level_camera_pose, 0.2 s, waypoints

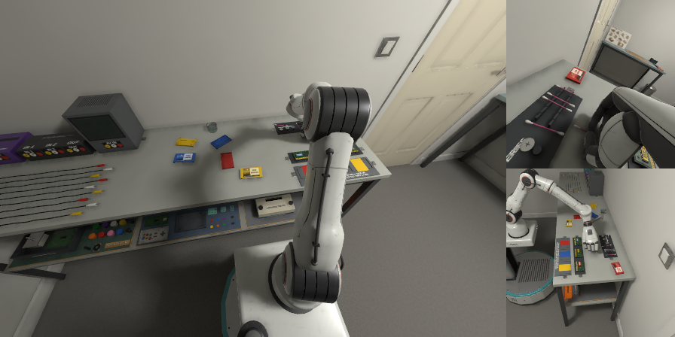R 317 635 735, 0 98 19, 99 -3 15, 0, tips 24 53 154, 26 81 156, 9 61 105, -14 57 93, -31 56 85. Base. Camera 636, 0 78 63, 100 0 0
R579659434500598519599497515000t500500500i500500500m500500500r500500500l500500500 B500500500

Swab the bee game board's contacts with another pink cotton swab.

R579660434500598519599497515000i500499500l500500499
